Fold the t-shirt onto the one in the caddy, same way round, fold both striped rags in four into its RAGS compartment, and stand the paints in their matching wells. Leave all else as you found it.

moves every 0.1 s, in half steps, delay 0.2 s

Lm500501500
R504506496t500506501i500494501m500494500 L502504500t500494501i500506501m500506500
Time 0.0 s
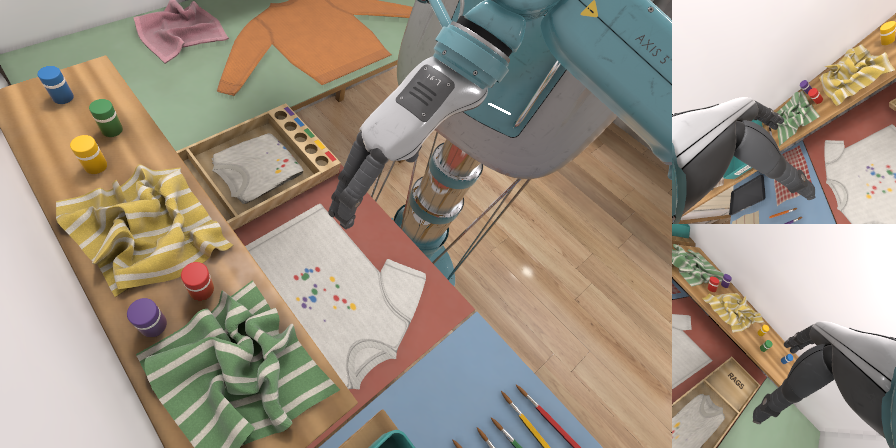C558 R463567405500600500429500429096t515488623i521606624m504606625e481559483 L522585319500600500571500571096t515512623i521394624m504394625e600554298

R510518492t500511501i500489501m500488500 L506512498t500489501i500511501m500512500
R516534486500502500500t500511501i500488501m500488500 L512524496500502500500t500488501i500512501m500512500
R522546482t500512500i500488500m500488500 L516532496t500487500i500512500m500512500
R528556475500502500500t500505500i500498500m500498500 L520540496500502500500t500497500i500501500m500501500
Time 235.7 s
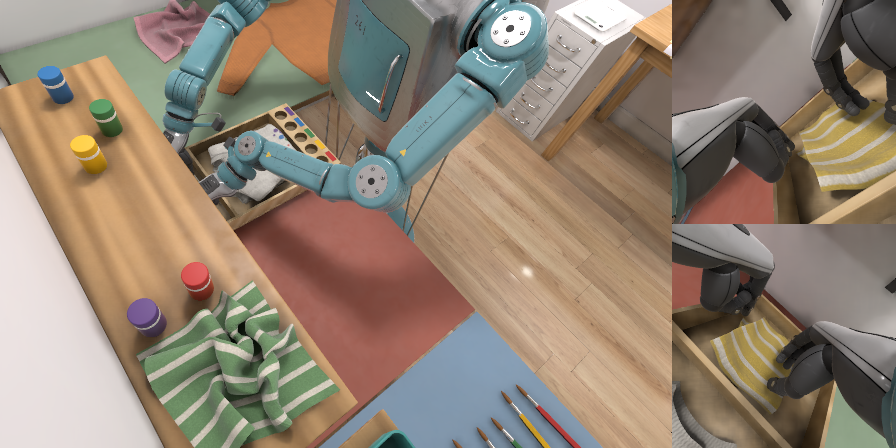C558 R433704398514598489436500423027t515526625i521568625m504568626e464642490 L444701372474595481575533557000t521456581i517453624m506456575e537641360

hold
R500500500
hold
hold
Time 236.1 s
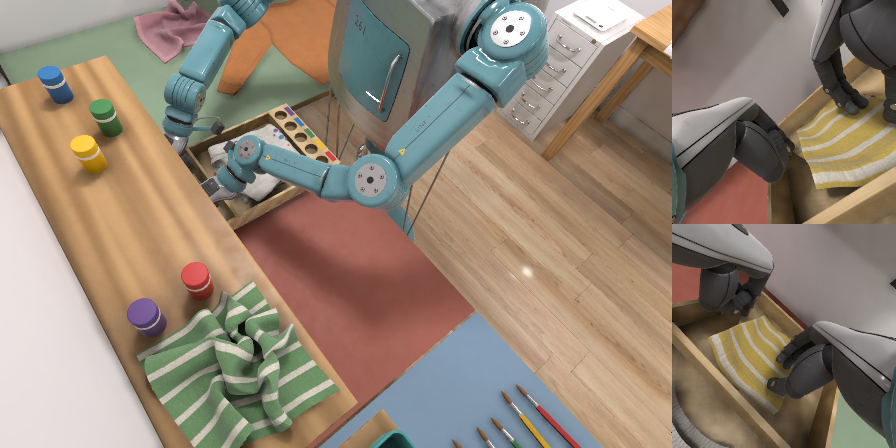C558 R432706398514598489436500423027t515526625i521568625m504568626e465642489 L444703371474595481575533557000t521456581i517453624m506456575e537642361

L498502500
R500502500 L498504500
L500506502
R500504500 L500510502
L500512500
R500504502 L500512500
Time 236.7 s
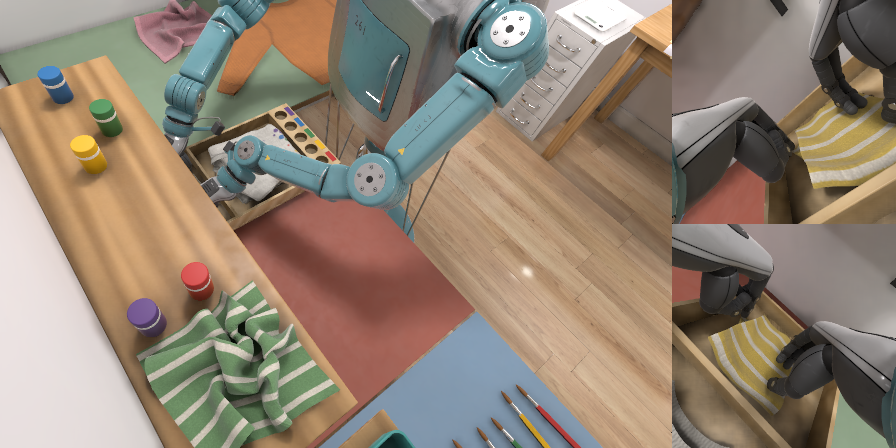C558 R432706398513598489436500423027t515526625i521568625m504568626e465642489 L444704372474595481575533557000t521456581i517453624m506456575e537642362

R500504502 L498510500
R498504502 L498510500498500498500
L500508500
R500502500 L500506502500500500500
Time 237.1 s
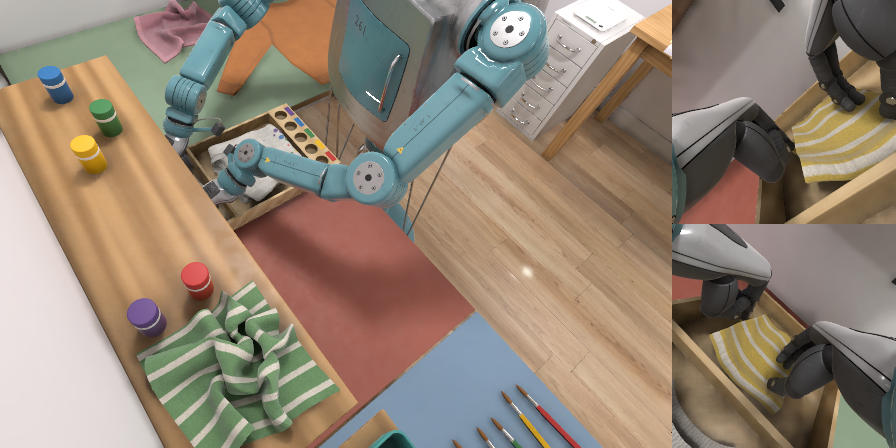C558 R432707398513598489436500423027t515526625i521568625m504568626e465643489 L444706371474595481575533557000t521456581i517453624m506456575e537643363

hold
hold
R500502500t499500500
Rm499500500
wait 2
R500502500500502500500
L500502500
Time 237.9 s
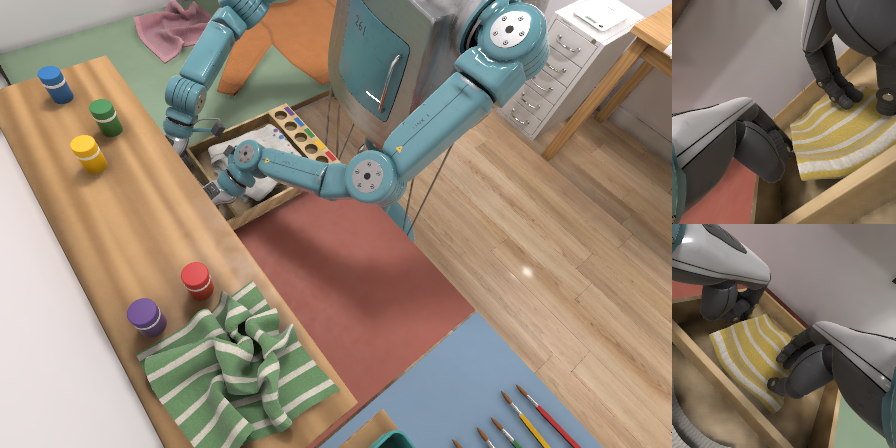C558 R432707398513598489436500423026t515526624i521568625m504567625e465643489 L444707372474595480575532557000t521456581i517453624m506456575e536643364

R500502500500500500500
hold
Rm501500500
hold
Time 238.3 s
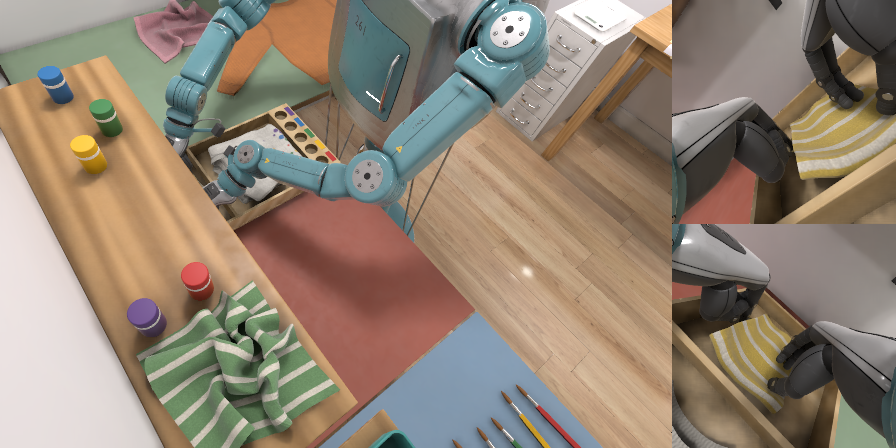C558 R432707398513598489436500423026t515526624i521568625m504567625e465643489 L444707372474595480575533557000t521456581i517453624m506456575e536643365

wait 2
L498502498
hold
L496500498
R500502500 L494500498i500498501
Rt500500499m499500500 L492500496
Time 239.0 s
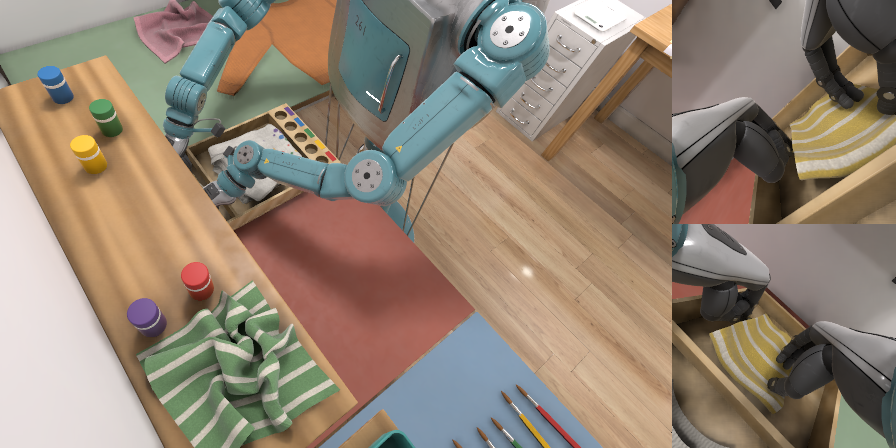C558 R432707398513598489436500423026t515526624i521568625m505567625e465643489 L444708371474595480575532557000t521456581i517453624m506456575e536643365

L490500496i500499500
L490500496i500501500
Rt500499500 L492502496
Rt500501500i500499500 L492502494
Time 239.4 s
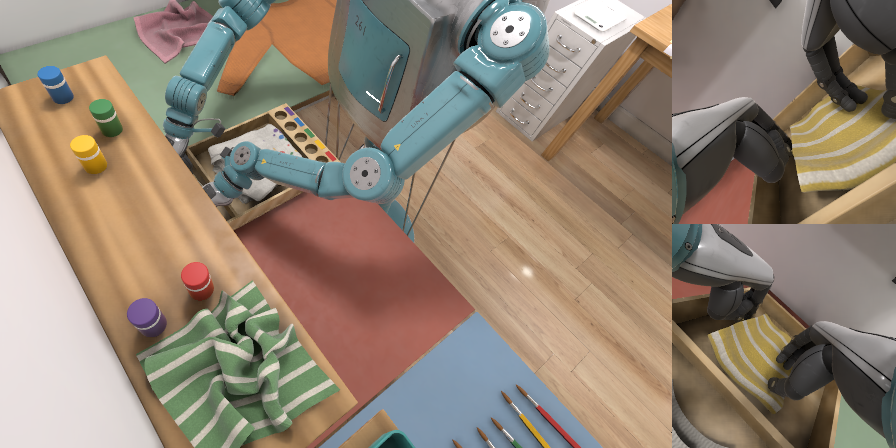C558 R432707398513598489436500423026t515527624i521568625m504567625e465643489 L442708371474595480575532557000t521456581i517452625m506456575e535643366

Rt501505499i500496499m500498499 L490500494
Rt501510498i500494498m501497499 L492500494
Ri500495499 L492502496
Rt500505499 L492502496
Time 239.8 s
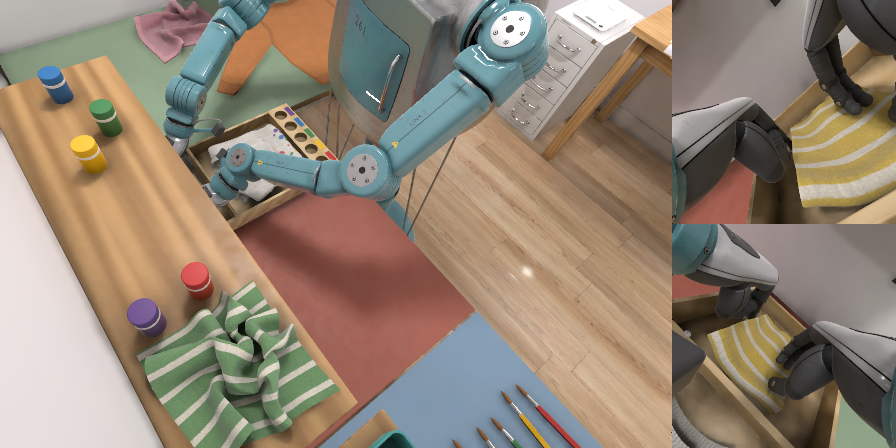C558 R432707398513598489436500423022t515529623i521565625m504566624e465643488 L440708369474595480575532557000t521456581i517452624m506456575e534642367

Rt500500501 L490500496
Rt500497502i500501501m500499501 L490500494
Rt500496501i500502501 L492502494
Ri500501501 L492500496
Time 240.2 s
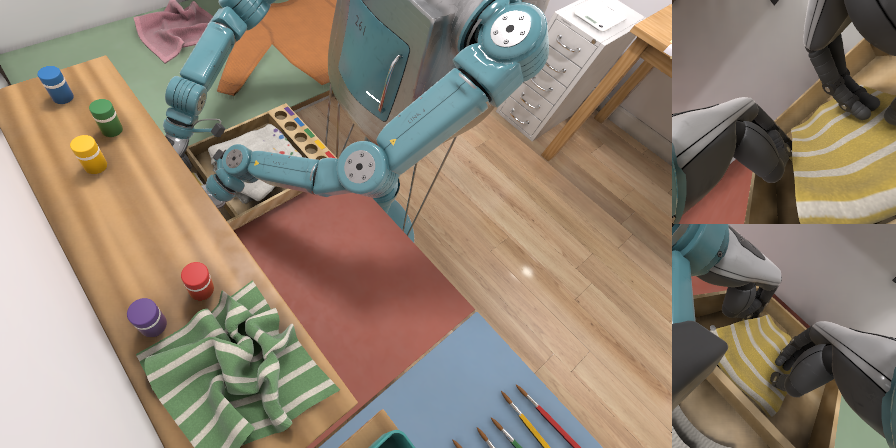C558 R432707398513598489436500423013t516535622i521562624m505564624e465643489 L438708369474595480575532557000t521456581i517452624m506456575e533642368

Rt500498500 L492500496
L490500496
Rt500499501 L492500494
Ri500501500 L494500496
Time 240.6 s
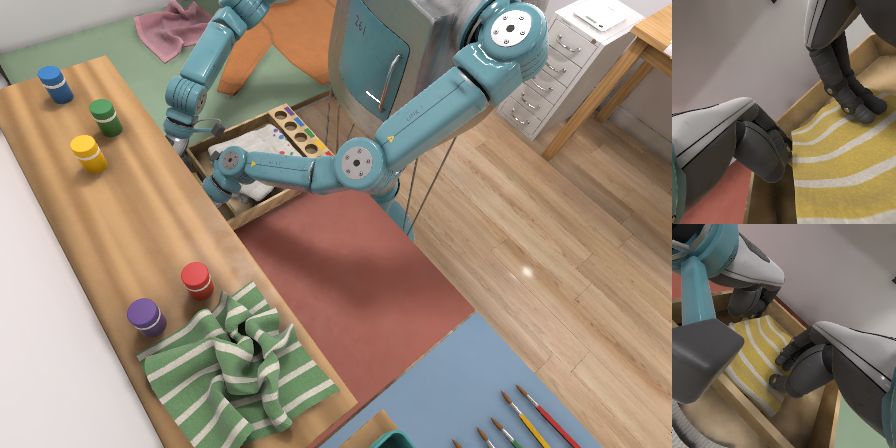C558 R432707398513598489436500423017t516531623i521563625m505563625e465643488 L436708368474595480575532557000t521456581i517452624m506456575e531641369

Rt500499501 L496502498
L496502498
hold
L500500500
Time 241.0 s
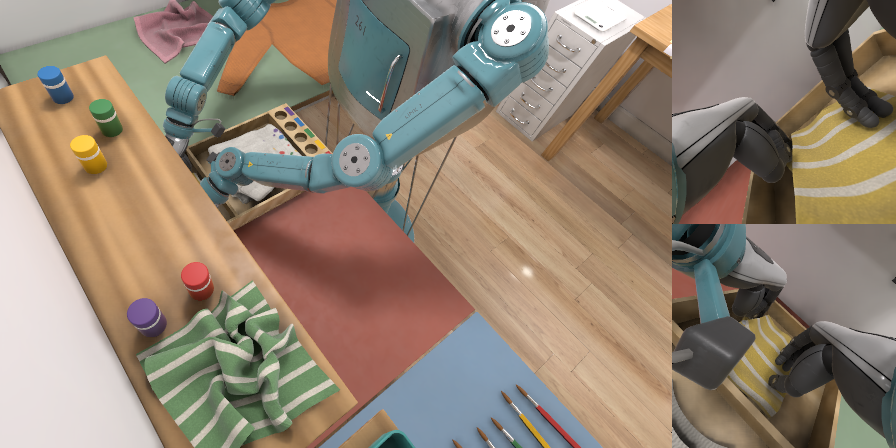C558 R432707398513598489436500423018t515530624i521564625m505563625e465643488 L435708367474595480575532557000t521456581i517452624m506456575e530640371

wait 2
L500496500
L502492498
L504486498
L506484498
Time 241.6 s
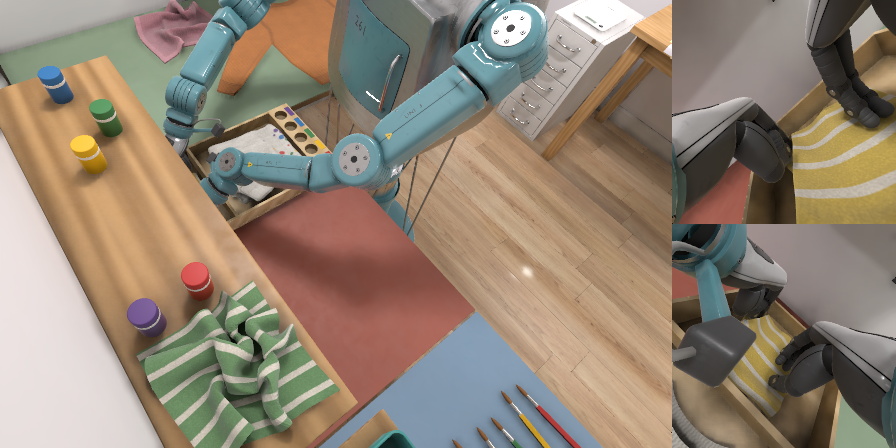C558 R432707398513598489436500423018t515530624i521564625m505563625e465643488 L435708367474595480575532557000t521456581i517452624m506456575e530640371

L506484496
L508484498
L508488500
L510492504
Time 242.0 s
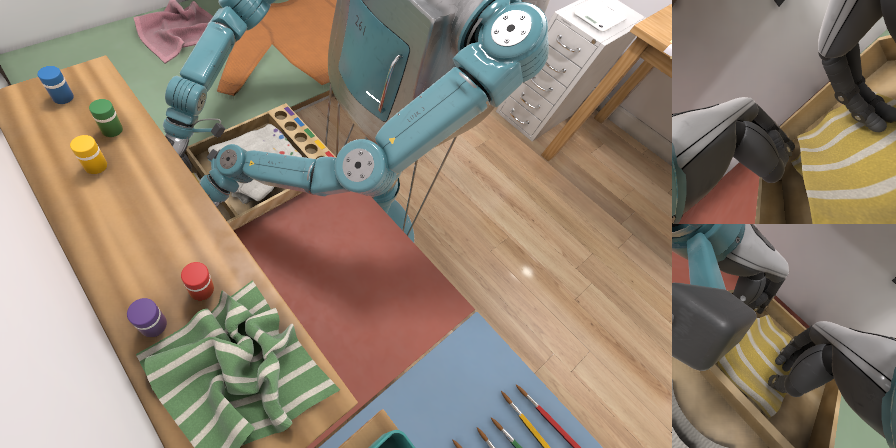C558 R432707398513598489436500423018t515530624i521564625m505563625e465643488 L436705366474595480575533557000t521456581i517452624m506456575e532640367

L514496506
L518496510
L520496514
L520496514
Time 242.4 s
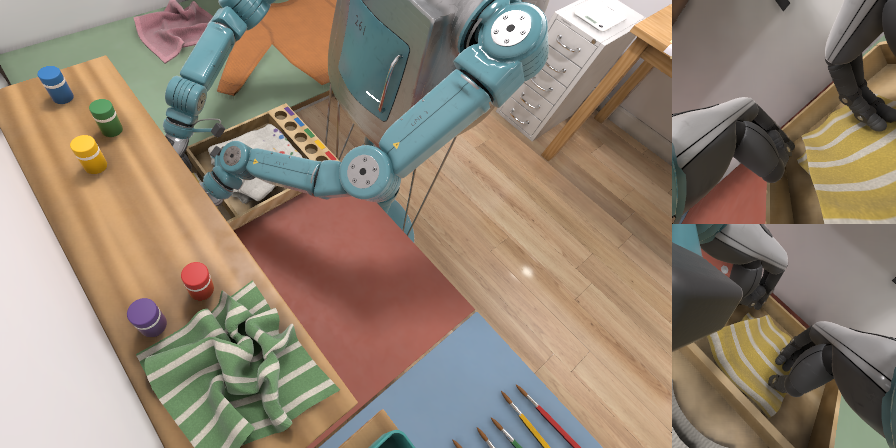C558 R432707398513598489436500423018t515530624i521564625m505563625e465643488 L438703367474595480575532557000t521456581i517452624m506456575e534641364

L518498514
L516500512
L510502510
L506504506
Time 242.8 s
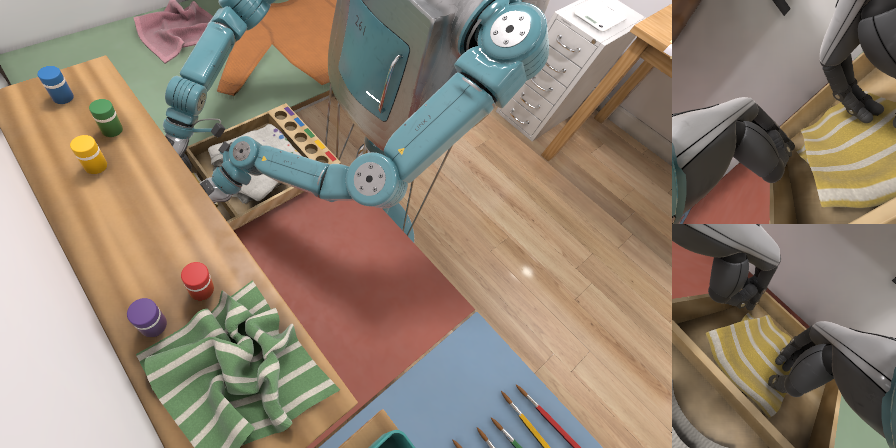C558 R432707398513598489436500423018t515530624i521564625m505563625e465643488 L443702370474595480575533557000t521456581i517452624m506456575e537642362

L502510504
L502516502
L500520504
L500522502
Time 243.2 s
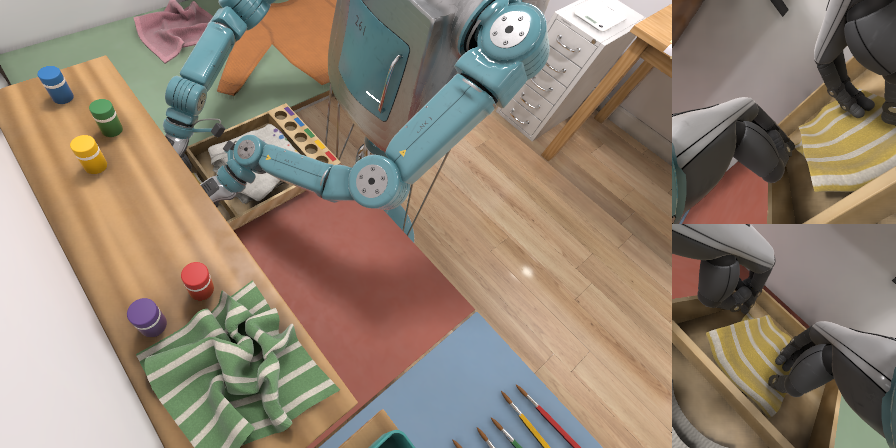C558 R432707398513598489436500423018t515530624i521564625m505563625e465643488 L444703371474595480575533557000t521456581i517452624m506456575e538643362

L500518502e494500508
L500512502
L498506500
hold
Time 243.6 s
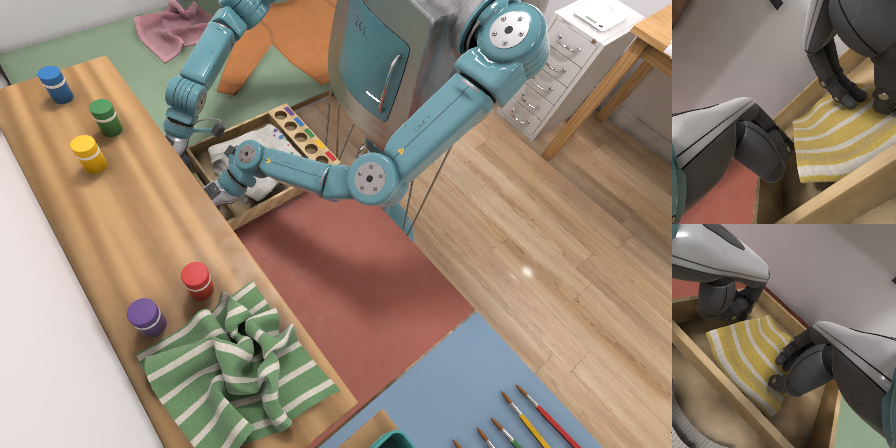C558 R432707398513598489436500423018t515530624i521564625m505563625e465643488 L444707372474595480575532557000t521456581i517452624m506456575e537644365

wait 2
R500502500
R500504500 L500502500
hold
L500504500
R500506502
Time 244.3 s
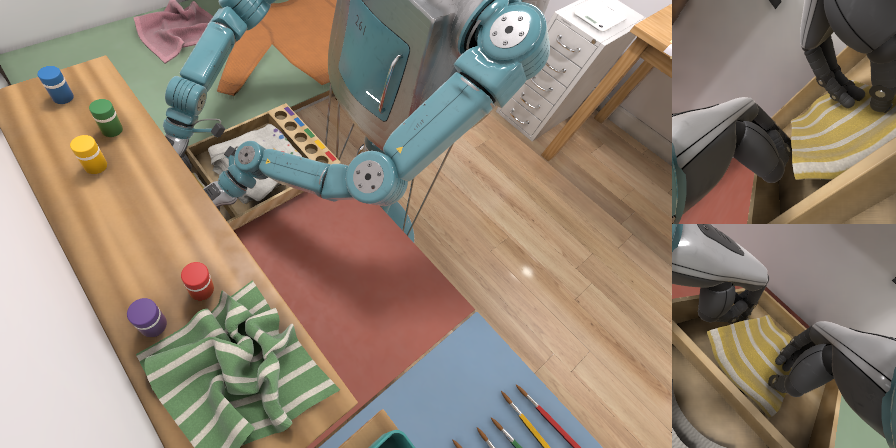C558 R432707398513598489436500423018t515530624i521564625m505563625e465643488 L444708372474595480575533557000t521456581i517452624m506456575e537644365

hold
hold
L500502500i500499500
L500504500
hold
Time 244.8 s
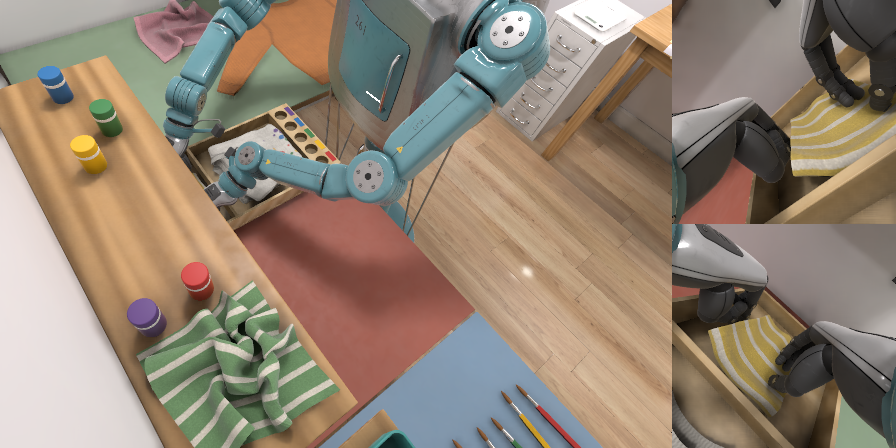C558 R432707398513598488436500423018t516530624i521564625m505563624e465643488 L444709372474595480575533557000t521456581i517452625m506456575e537644365

hold
Li499501500
hold
Li500501499
hold
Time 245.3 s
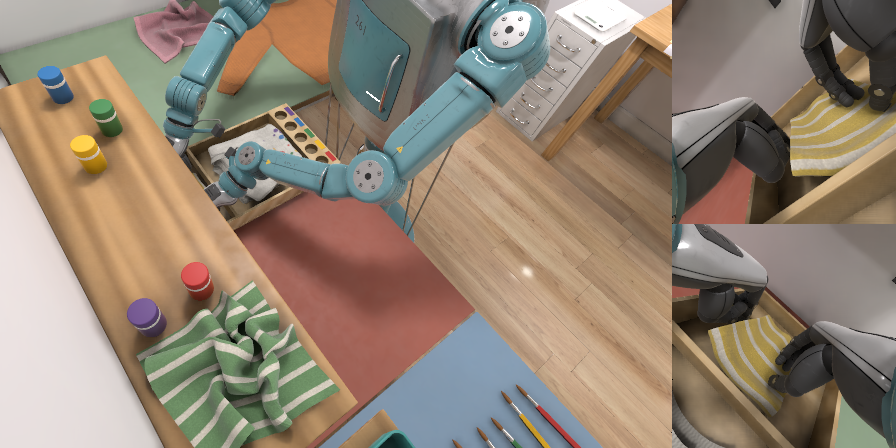C558 R432707398513598488436500423018t516530624i521564625m505563624e465643488 L444709372474595480575533557000t521456581i517451625m506456575e537644365

hold
L498502498
L496502498
L494502496i500502499
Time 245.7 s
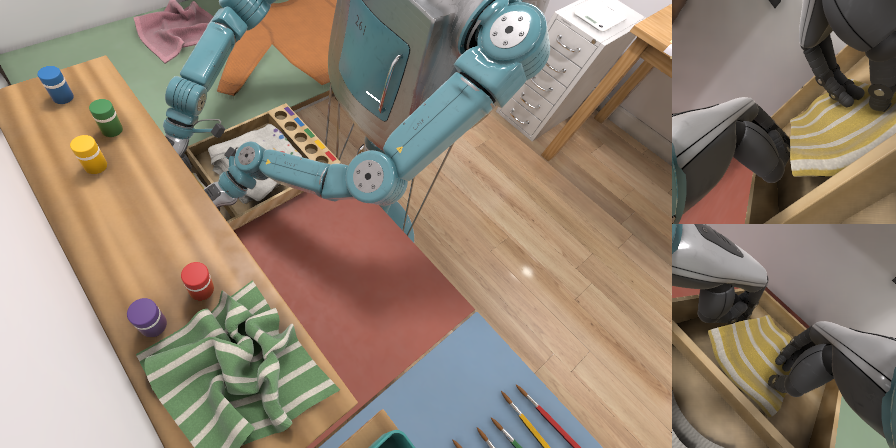C558 R432707398513598488436500423018t516530624i521564625m505563624e465643488 L444709372474594480575533557000t521456581i517451624m506456575e537644365

L492504496i500504499
L492502496i501505498
L492502496i501506498
L490502496i501505498
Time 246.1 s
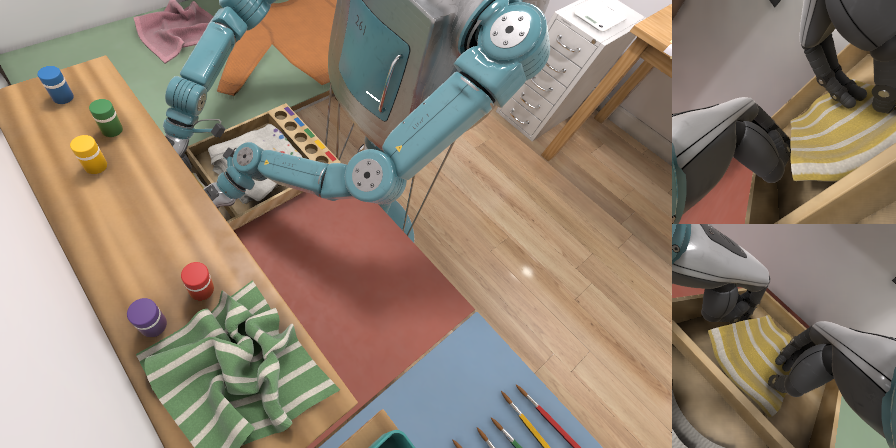C558 R432707398513598488436500423018t516530624i521564625m505563624e465643488 L443709371474595480575533557000t521456581i518455623m506456575e536644366

L490502496i501504498
L490502496i500503499
L490502494
L490502496
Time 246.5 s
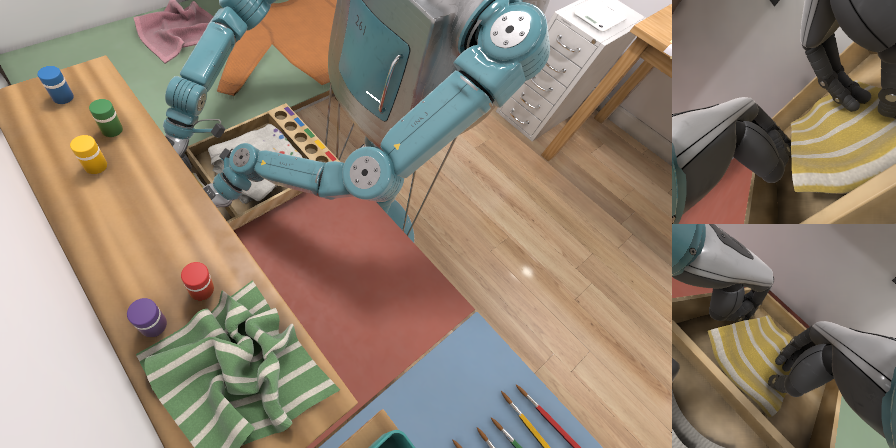C558 R432707398513598488436500423018t516530624i521564625m505563624e465643488 L441709370474595480575532557000t521456581i519461620m506456575e535643367

L490502494i500501499
L490502494i500501499
L490502494i500499500
L490502496i499497502
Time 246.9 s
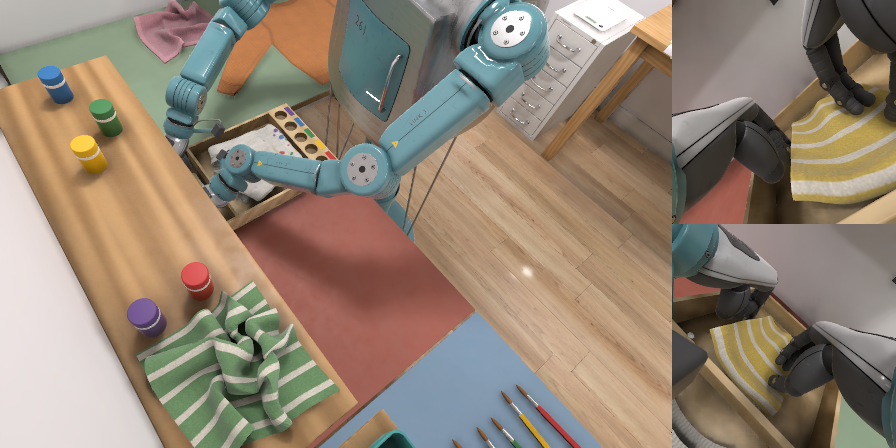C558 R432707398513598488436500423018t516530624i521564625m505563624e465643488 L440709369474595480575532557000t521456580i519463620m506456575e534643368

L492502496i499496502
L492502494i499496502
L490502494
L490504494i499496502
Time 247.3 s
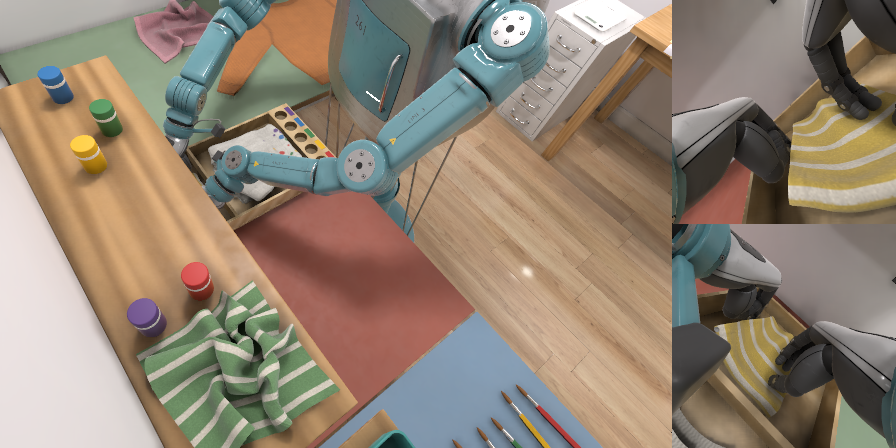C558 R432707398513598488436500423018t516530624i521564625m505563624e465643488 L438709368474595480575532557000t521456580i519462620m506456575e532642369

L492504496
L494502494
L494502494i499497501
L494504496i499497501
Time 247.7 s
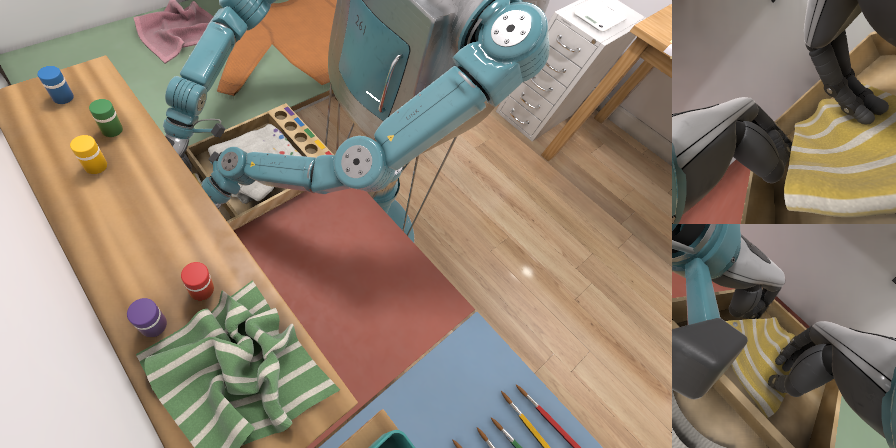C558 R432707398513598488436500423018t516530624i521564625m505563624e465643488 L436709368474595480575532557000t521456580i519461621m506456575e531641371

hold
hold
L498502498
hold
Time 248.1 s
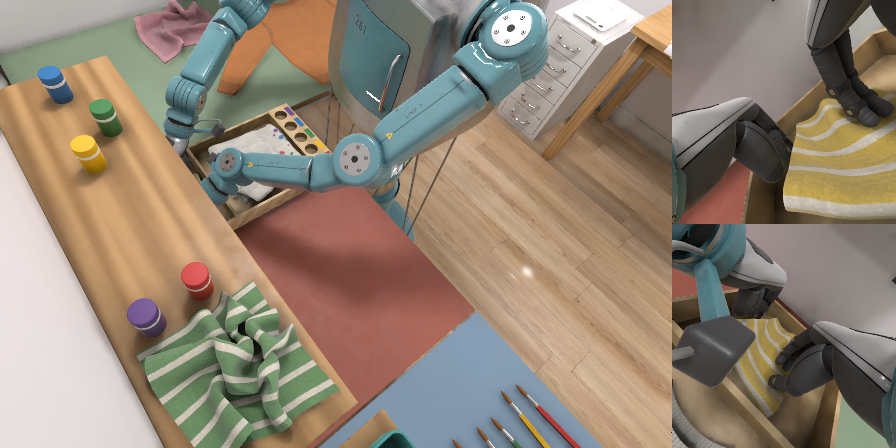C558 R432707398513598488436500423018t516530624i521564625m505563624e465643488 L435709367474595480575532557000t521456580i519460621m506456575e530641371

hold
Li500499501
L500498498
L502496498
L504490494
L506482494i499498501
L506476492i499495502
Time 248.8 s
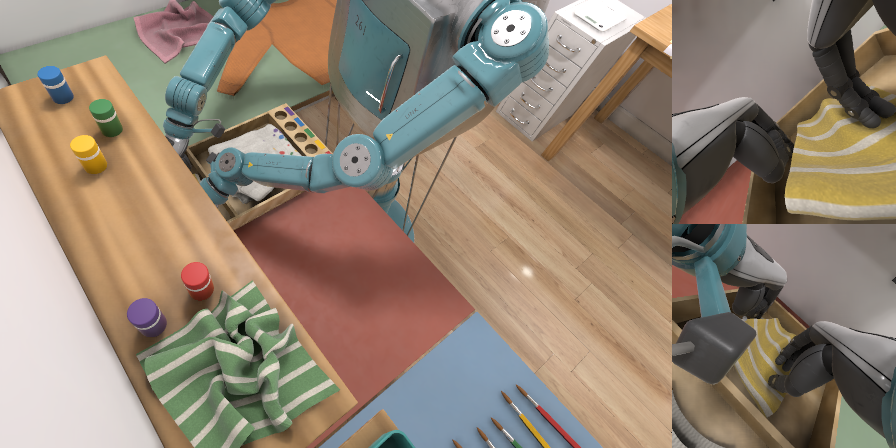C558 R432707398513598488436500423018t516530624i521564625m505563624e465643488 L435708367474595480575532557000t521456580i519459622m506456575e530641371

L508476490i499495502
L510476490500502498500i499496502
L512478492502506498500
L512478494504506500500
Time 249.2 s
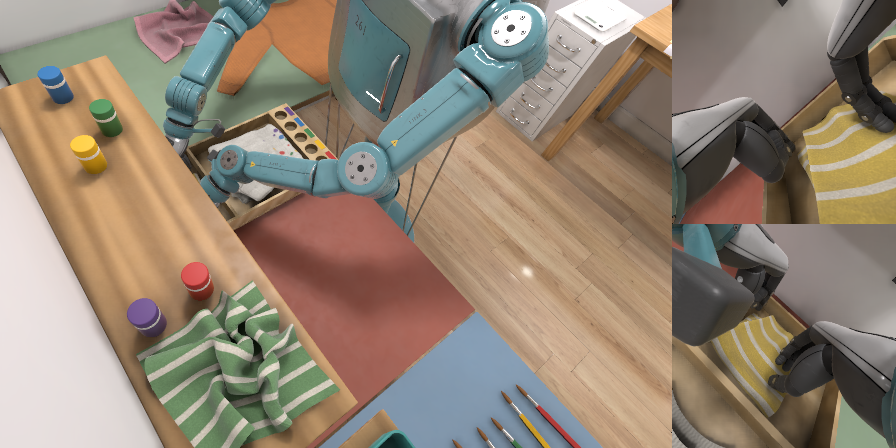C558 R432707398513598488436500423018t516530624i521564625m505563624e465643488 L437704365474595480575533557000t521456580i518454624m506456575e533640366

L514478494504506500500
L516478496502506500500
L518478498502504500500
L520478500504504500500
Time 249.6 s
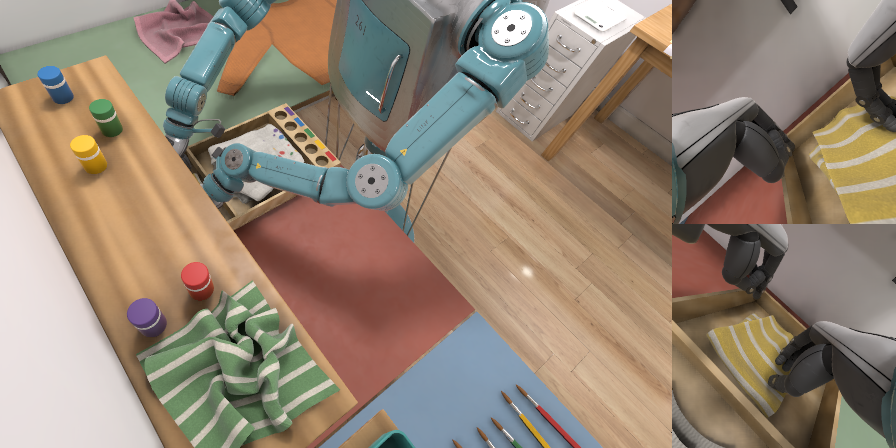C558 R432707398513598488436500423018t516530624i521564625m505563624e465643488 L439699364474595483578531555000t521456580i517454624m506456575e537639359

L520480500504506498500
L522482502504506498500e517488470
L522480504502506500500
L522480504502506500500
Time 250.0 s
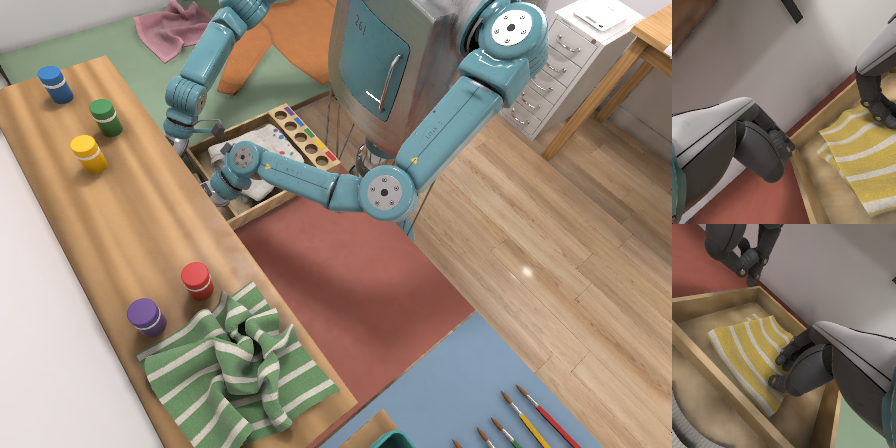C558 R432707398513598488436500423018t516530624i521564625m505563624e465643488 L444694363474595486580530552000t521456580i517454624m506456575e541639353

L524482506504506500500
L526482505504506500500
L528484507504506498500
L528484507
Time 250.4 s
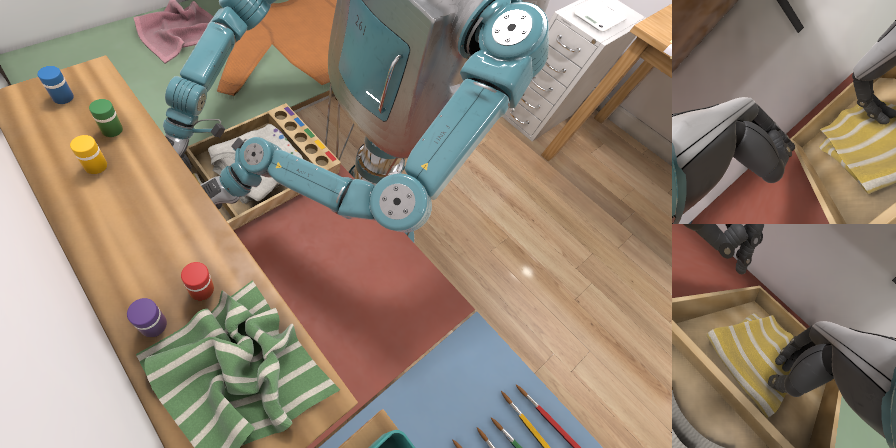C558 R432707398513598488436500423018t516530624i521564625m505563624e465643488 L449690365473596490582529549000t521456580i517454624m506456575e545637347

L530484509504504500500
L530486511504506500500
L528488509502506498500
L522492510502504498500
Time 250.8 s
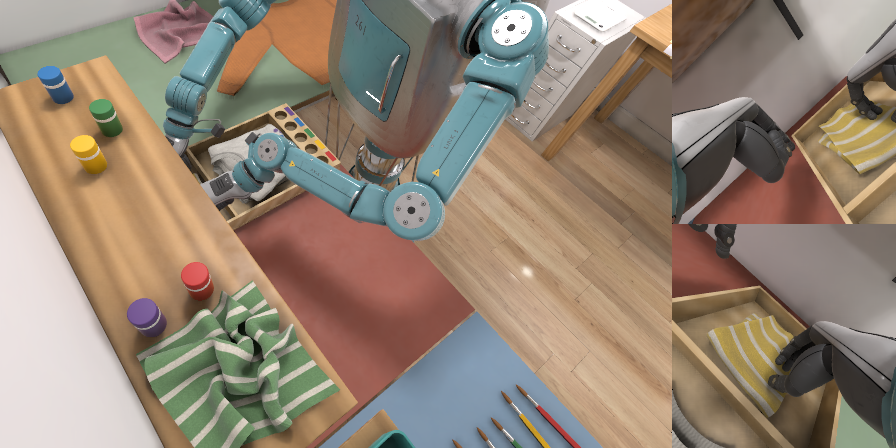C558 R432707398513598488436500423018t516530624i521564625m505563624e465643488 L455686366473596493584527547000t521456580i517454624m506456575e551636343

L516494508502504500500
L512496506
hold
hold
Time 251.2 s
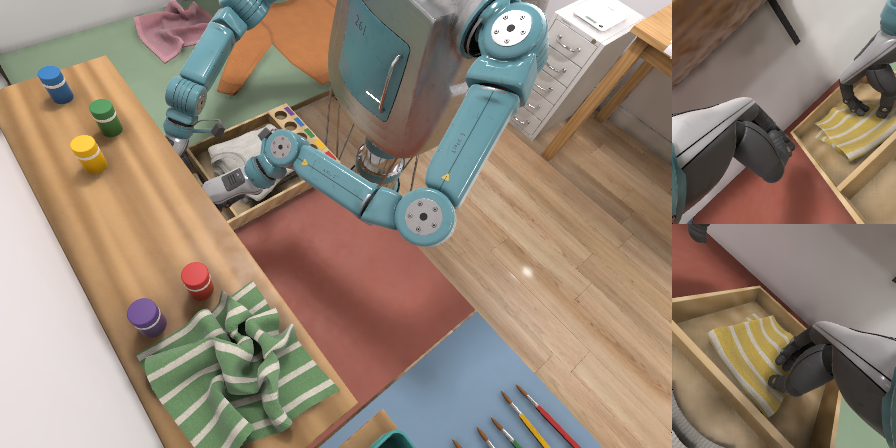C558 R432707398513598488436500423018t516530624i521564625m505563624e465643488 L460684369473596495586526544000t521456580i517454624m506456575e555636340

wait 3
L498500500
hold
L498500500
hold
hold
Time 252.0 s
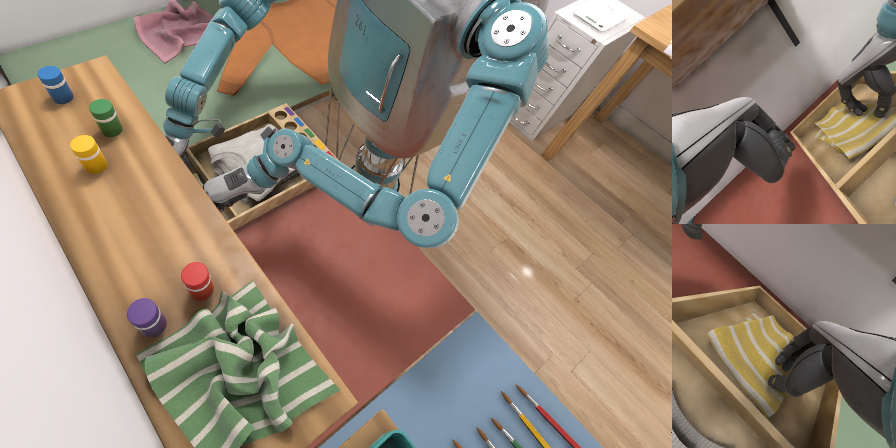C558 R432707398513598488436500423018t516530624i521564625m505563624e465643488 L460683369473596496586526544000t521456580i517454624m506456575e555636340

R502496500t499498500i500501500m499502501 L502498500502500498500
R502488502t499494500i500505500m499506501 L506496500e498490492
R502476502t499489500i500510500m500511501 L510492500502500496500e500488490
R502466502t500489500i500510500m500511500 L512488502504500494500
R504458502502500502500i500507500 L512482504504500494500
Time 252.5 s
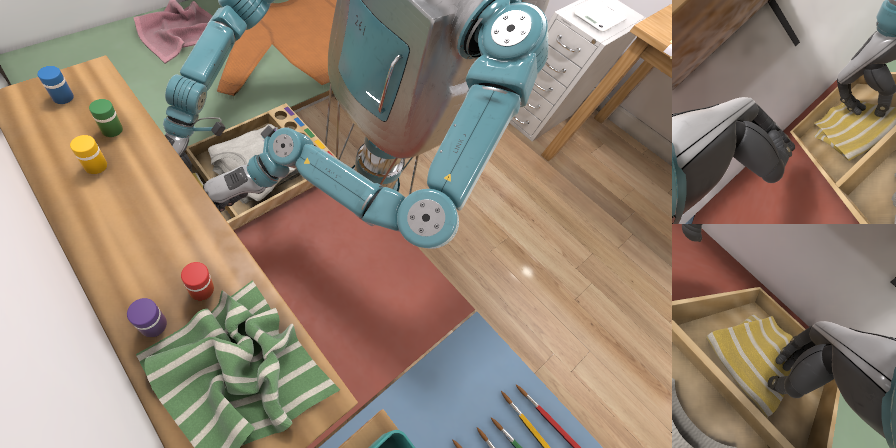C558 R432706398513598489436500423025t515527624i521567625m504566625e465643489 L461683369474597496586525544000t521456580i517454624m506456575e555635339

R506456506 L514482504504500494500
R510456510502502504500 L516482506504500494500
R514458514500504506500 L516480506504500492500
R516460518500504506500 L514478506
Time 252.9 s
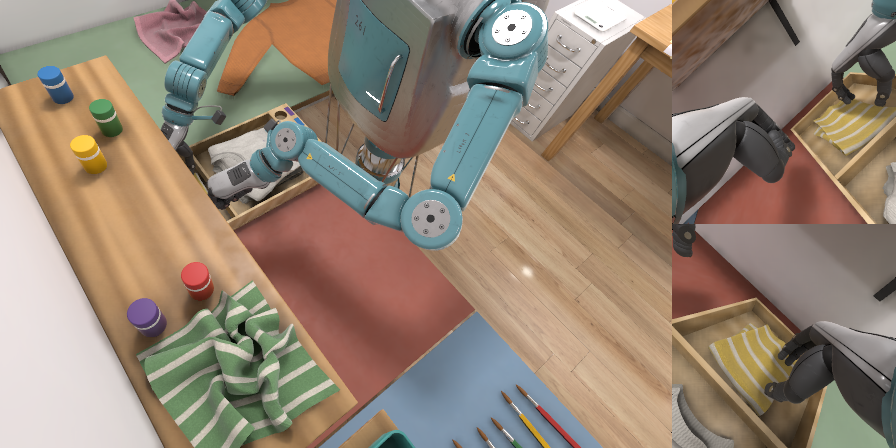C558 R434697399512599490435500424043t515518624i521575625m504576625e463641492 L464679370479598499587519545000t521456580i517454624m506456575e555633337

R518460520502504506500 L514478506502500494500
R518462522502502506500 L514478508504500494500
R518462522502502506500 L512478508504500494500
R518462522502504504500 L512478508502500494500
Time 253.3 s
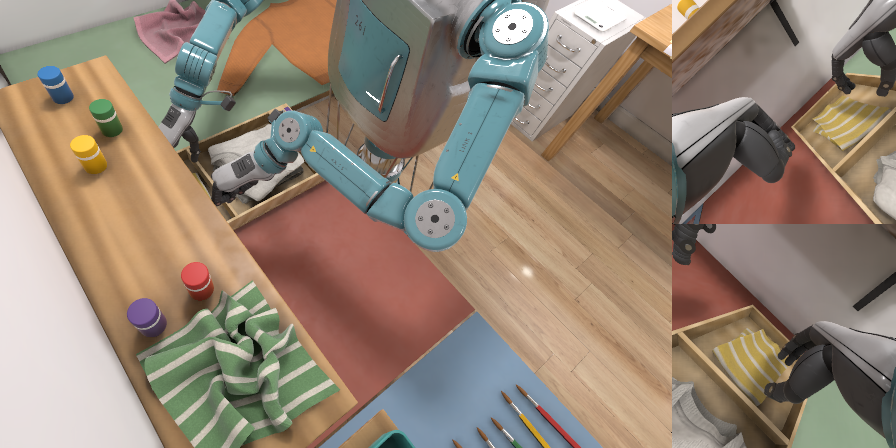C558 R437688403507599490433497426043t515518624i521575625m504576625e463641497 L468675371483599501588515545000t521456580i517454624m506456575e556631336

R516462520502504504500 L510478510502500494500
R514462520502502504500 L510478510502500494500
R512462522504502502500 L510478512502500496500
R510460522504504502500e486480510 L510478512502500496500
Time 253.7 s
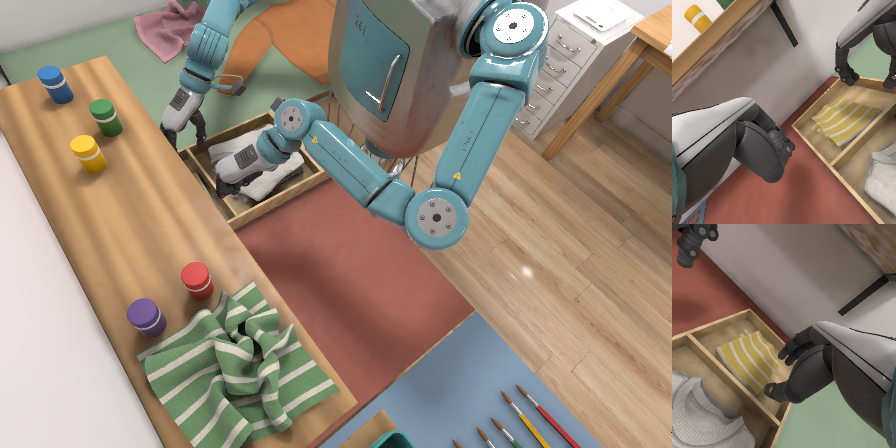C558 R440680408503600491432495427043t515518624i521575625m504576625e462640502 L470670373487599503589510545000t521456580i517454624m506456575e555629335

R508462522506504502500 L508480512502500496500
R506462524506504500500 L508480512502500496500
R507462526504504500500 L508478512502500496500e490486496
R507462528504504502500 L508478512502500496500
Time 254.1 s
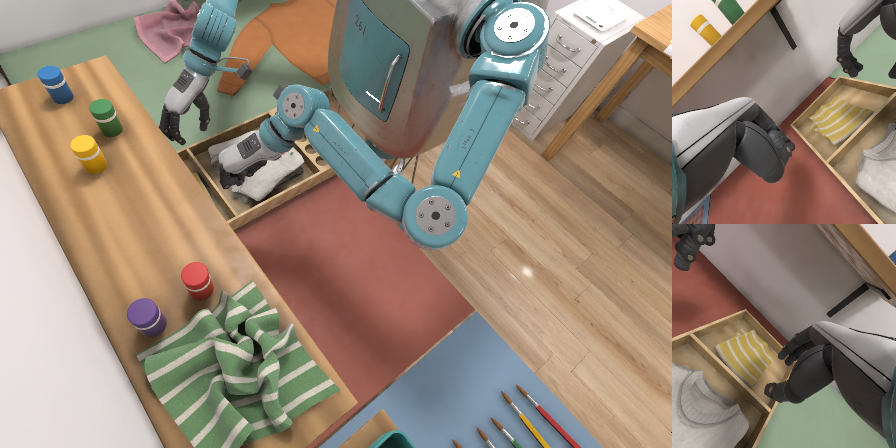C558 R443671412501600494430496429043t515518624i521575625m504576625e460636505 L473666376490599505589507545000t521456580i517454624m506456575e553627335

R505464528504502502500 L508480512502500496500
R503466526504502502500 L506482512502500496500
R502470522504502500500 L506482510502500496500
R500476518504502500500 L504486508
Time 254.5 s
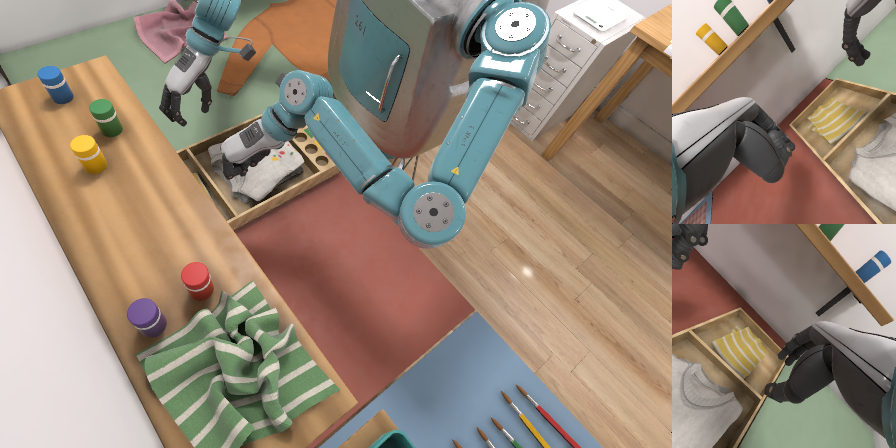C558 R444663419499600497428497430043t515518624i521575625m504576625e458633508 L475661378493600506589504545000t521456580i517454624m506456575e551625334

R500484514 L502490506
R500492506502502500500
R500498502
L500500500
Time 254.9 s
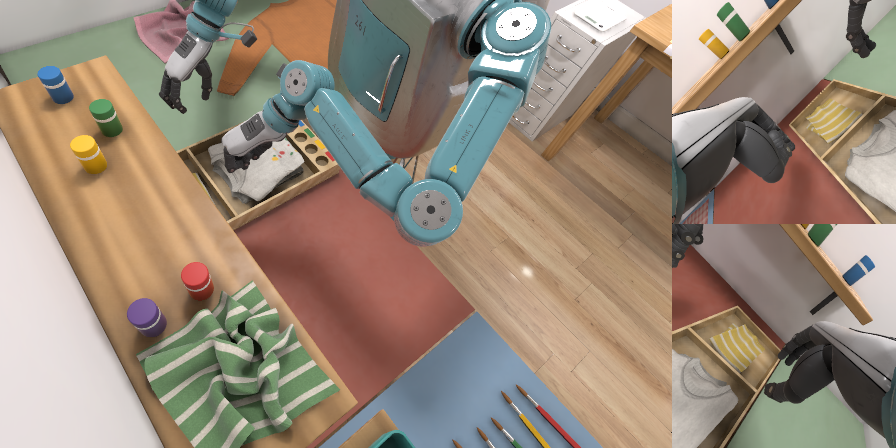C558 R444659422499600499427499431043t515518624i521575625m504576625e457631510 L475658380494600507589502545000t521456580i517454624m506456575e550624335

hold
Li500498501
Lt499499508i499490503m500500504
Lt498507528i499472505m499499520
Lt495530542i501454502m498472544
